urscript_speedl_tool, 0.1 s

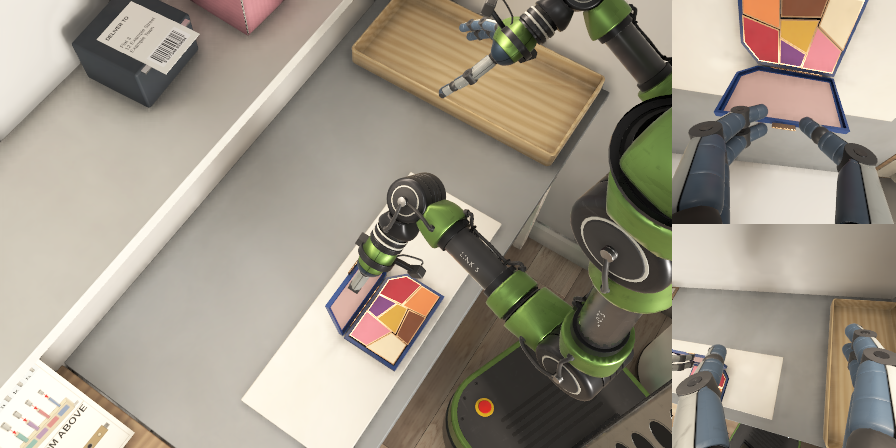R 187 1101 862, -68 70 21, 35 7 93, 126, tips 0 -75 146, 12 74 147, -12 74 147. L 18 1302 549, -20 97 14, -51 2 -86, 34, tips 0 25 145, 12 -26 146, -12 -26 146. Base. Camera 1457, -2 90 44, 100 3 0

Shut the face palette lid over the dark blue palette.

speedl(in_tool([0.001, 0.004, 0.005, 0.00, 0.00, 0.00]), a=5) # right
rq_move(0) # right
set_thumb([0.000, 0.000, 0.000]) # right
set_index([0.000, 0.000, 0.000]) # right
set_middle([0.000, 0.000, 0.000]) # right
speedl(in_tool([-0.077, -0.020, 0.156, 0.07, -0.58, -0.06]), a=5) # left
rq_move(187) # left
set_thumb([0.000, 0.006, -0.009]) # left
set_index([0.000, 0.000, 0.000]) # left
set_middle([0.000, 0.000, 0.000]) # left
set_base([0.000, 0.000, 0.00])
